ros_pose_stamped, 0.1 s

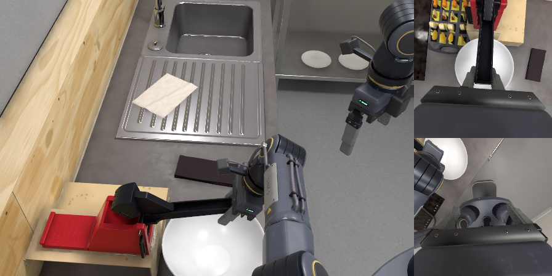R 309 6 1388, 0 0 -100, 0 -100 0, 110. L 465 213 1150, 33 33 -89, 71 -71 0, 32. Camera 74 616 1970, 52 -46 -72, -66 -75 1
right_pose: {position: {x: 0.3092, y: 0.0061, z: 1.3884}, orientation: {x: 1.000, y: 0.000, z: 0.000, w: 0.001}}
right_gripper: {position: 0.1100}
left_pose: {position: {x: 0.4645, y: 0.2130, z: 1.1497}, orientation: {x: -0.897, y: -0.372, z: -0.221, w: 0.092}}
left_gripper: {position: 0.0318}

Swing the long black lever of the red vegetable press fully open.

right_pose: {position: {x: 0.3090, y: 0.0057, z: 1.3885}, orientation: {x: 1.000, y: 0.000, z: 0.000, w: 0.000}}
left_pose: {position: {x: 0.4633, y: 0.2101, z: 1.1475}, orientation: {x: -0.898, y: -0.371, z: -0.218, w: 0.090}}
left_gripper: {position: 0.0258}
